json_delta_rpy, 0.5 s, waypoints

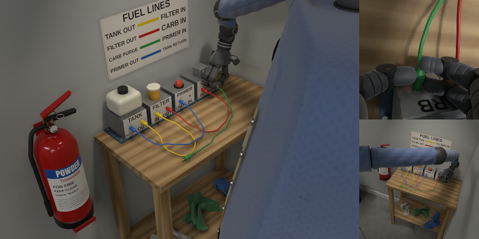R 525 -993 46, 13 26 -96, 32 90 29, 4, tips 0 -15 157, 15 9 162, -15 15 161. Base. Camera 64 424 919, 34 -75 -57, -92 -39 -4

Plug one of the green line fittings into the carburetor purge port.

{"arm": {"position": {"x": -0.1, "y": 0.8, "z": 0.7}, "rotation": {"roll": 0.0, "pitch": 0.2, "yaw": 0.1}, "grip": 0.17, "thumb": {"thumb_x": 0.0, "thumb_y": -10.6, "thumb_z": 2.0}, "index": {"index_x": 0.0, "index_y": 13.9, "index_z": -1.6}, "middle": {"middle_x": 0.0, "middle_y": 10.3, "middle_z": -1.2}}, "base": {"forward": -0.1, "left": 0.0, "turn_left": 0.0}}
